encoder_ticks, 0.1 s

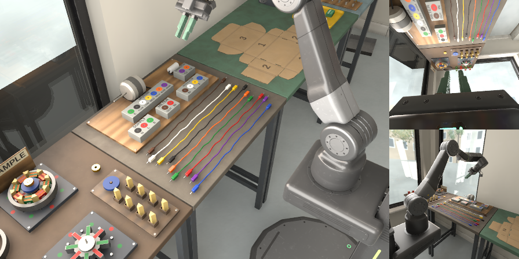R joints 10 42 44 45 100 85, 660 0 1187, 0 71 -71, -100 0 0, 19. Torso joints 483. Base. Camera -49 845 1839, 44 -55 -71, -80 -60 -3
2167,2527,2547,2560,3191,3017,19,483,0,0,2048

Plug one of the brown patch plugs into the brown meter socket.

2167,2527,2548,2560,3190,3017,19,458,0,0,2048
